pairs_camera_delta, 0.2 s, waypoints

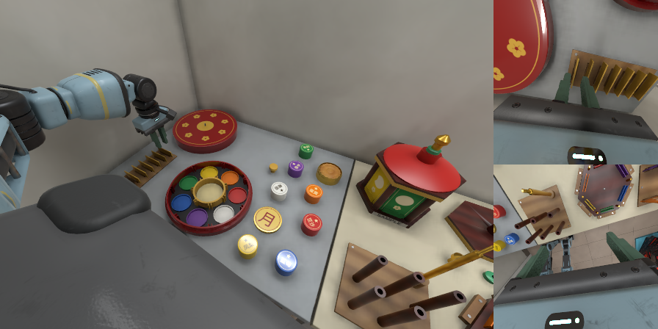R 401 183 183, 0 69 73, 83 41 -38, 110. L -318 -82 736, 0 69 72, -50 62 -60, 20. Base. Head 34 46. Camera 540, 0 -69 -72

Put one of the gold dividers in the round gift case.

R: position x=+0 y=+0 z=+0 rotation rx=-0.6 ry=+0.1 rz=+0.0 | L: position x=+0 y=+4 z=+5 rotation rx=+0.1 ry=-0.1 rz=+0.0 | base forward=+0 left=+0 turn_left=+0.0 | head pan=-0.1 tilt=+0.0
